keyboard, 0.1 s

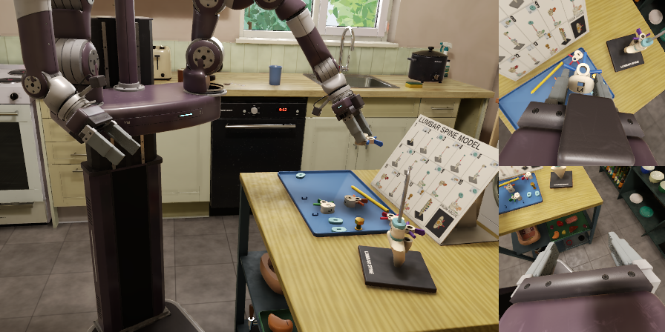R -256 324 883, 77 62 -14, -7 -13 -99, 94. L 352 363 1211, 53 78 -33, -55 1 -84, 47. Base. Camera 627, 2 36 93, 100 -4 0

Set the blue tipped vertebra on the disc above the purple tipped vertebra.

L> d4 r9 s21 q2 x10
